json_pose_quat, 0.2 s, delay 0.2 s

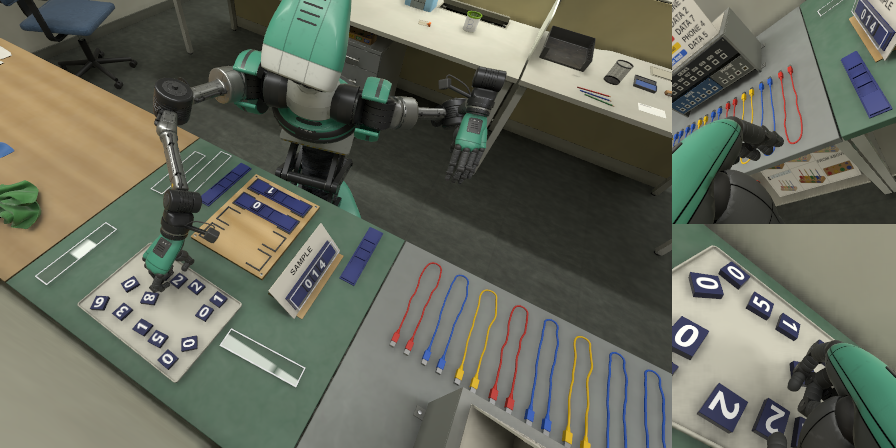R 764 -159 30, 0 0 -100, 95 -31 0, 25, tips 16 19 107, 17 75 107, 6 44 74, -10 40 66, -22 39 59. L 301 459 215, 0 0 -100, -100 0 0, 96, tips 15 12 123, 21 -106 124, 4 -106 125, -13 -107 122, -28 -104 102. Base. Camera 1047 261 821, -59 -8 -81, -25 96 9
{"right": {"position": [0.764, -0.159, 0.030], "rotation": [0.001, -0.810, -0.586, -0.001], "gripper": 0.025, "thumb": [0.016, 0.019, 0.107], "index": [0.017, 0.075, 0.107], "middle": [0.006, 0.044, 0.074], "ring": [-0.010, 0.040, 0.066], "little": [-0.022, 0.039, 0.059]}, "left": {"position": [0.301, 0.459, 0.215], "rotation": [0.000, -0.706, 0.708, -0.002], "gripper": 0.096, "thumb": [0.015, 0.012, 0.123], "index": [0.021, -0.106, 0.124], "middle": [0.004, -0.106, 0.125], "ring": [-0.013, -0.107, 0.122], "little": [-0.028, -0.104, 0.102]}, "base": [0.000, 0.000, 0.000]}

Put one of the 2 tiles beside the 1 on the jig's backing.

{"right": {"position": [0.763, -0.160, 0.021], "rotation": [-0.001, -0.811, -0.586, 0.000], "ring": [-0.010, 0.040, 0.065], "little": [-0.021, 0.040, 0.059]}}
